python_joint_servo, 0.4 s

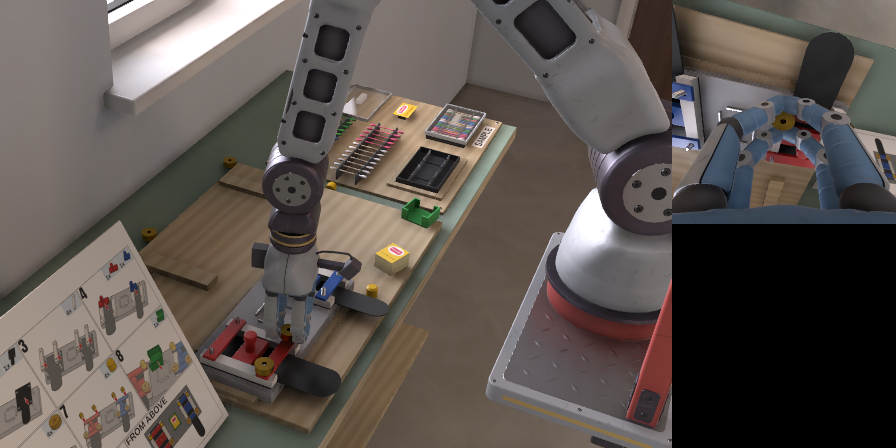R joints -18 40 130 0 11 -86, 647 129 70, 0 0 -100, -25 97 0, 0, tips 19 -4 146, 18 4 146, -18 3 145, -18 -4 146. Torso joints 462. Camera 246 1003 899, 30 -77 -56, -91 -40 6
arm.servo_j([-0.319, 0.692, 2.261, -0.002, 0.187, -1.501])
arm.gripper.move(0.000)
arm.move_thumb(0.019, -0.004, 0.146)
arm.move_index(0.018, 0.004, 0.146)
arm.move_middle(-0.018, 0.003, 0.145)
arm.move_ring(-0.018, -0.004, 0.146)
torso.move(0.462)

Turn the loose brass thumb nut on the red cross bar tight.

arm.servo_j([-0.318, 0.692, 2.262, -0.006, 0.186, -0.583])
arm.move_thumb(0.019, 0.009, 0.139)
arm.move_index(0.018, -0.015, 0.135)
arm.move_middle(-0.018, -0.015, 0.135)
arm.move_ring(-0.018, 0.017, 0.134)
